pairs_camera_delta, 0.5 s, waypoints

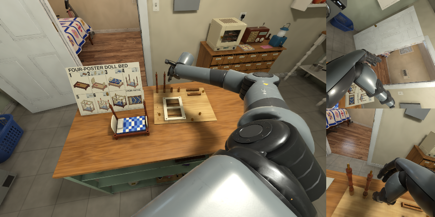R 44 -215 847, -33 59 74, 10 -76 64, 38, tips 16 19 124, 26 74 124, 6 74 124, -13 41 66. L -335 -102 127, 25 -82 52, 88 -4 -47, 96, tips 17 13 122, 29 -106 123, 6 -107 125, -18 -107 121. Base. Head -33 50. Camera 661, 0 -65 -76

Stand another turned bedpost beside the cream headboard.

R: position x=-5 y=+2 z=+3 rotation rx=+0.4 ry=+0.3 rz=+0.1 thumb thumb_x=+0 thumb_y=-1 thumb_z=+0 index index_x=+0 index_y=+0 index_z=+0 ring ring_x=+0 ring_y=+0 ring_z=+0 | L: position x=+1 y=+1 z=-2 rotation rx=+0.1 ry=+0.0 rz=+0.0 | base forward=+0 left=+0 turn_left=+0.0 | head pan=+0.2 tilt=+0.0
